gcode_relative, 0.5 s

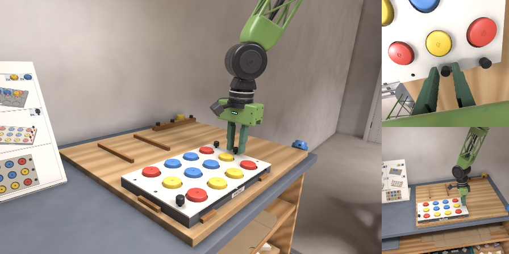R 903 81 49, 0 0 -100, 75 -67 0, 25. Base. Camera 1043 732 301, -2 -96 -28, -100 1 5

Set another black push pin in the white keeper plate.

G91 G1 X18.2 Y-64.1 Z25.4 A0.0 B0.0 C0.0 S29.6
